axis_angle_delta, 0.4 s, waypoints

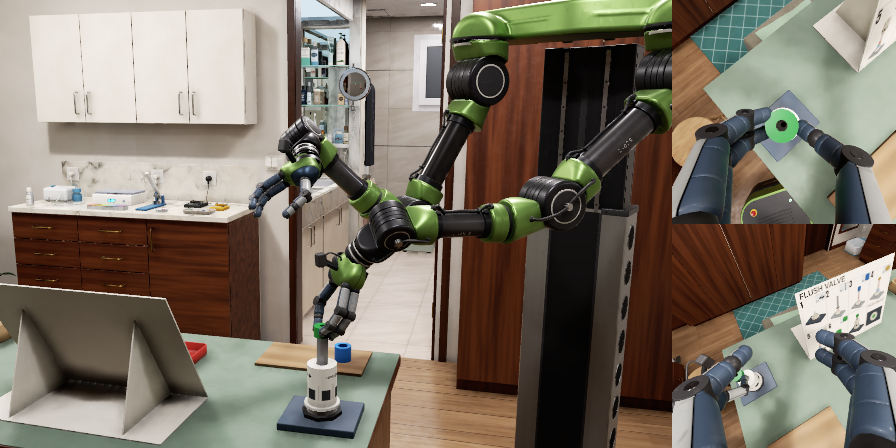R 645 -401 1201, 79 0 -61, -1 -100 0, 69, tips 0 -44 145, 12 42 146, -12 42 146. L 665 -252 989, 48 -15 -87, -38 -92 -5, 24, tips 0 20 144, 12 -21 146, -12 -21 147. Base. Camera 1543 442 1399, -78 -59 -18, -60 80 1

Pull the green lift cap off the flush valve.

right position: -0.1 0.0 0.0; gripper: 7.0; thumb: 0.0 0.0 0.0; index: 0.0 0.0 0.0; middle: 0.0 0.0 0.0
left position: 0.0 0.0 1.0; rotation: -0.93 -0.38 0.02 0.3; gripper: 0.9; thumb: 0.0 -2.6 -1.3; index: 0.0 2.4 -1.0; middle: 0.0 2.4 -1.0
base: 0.0 0.0 0.0
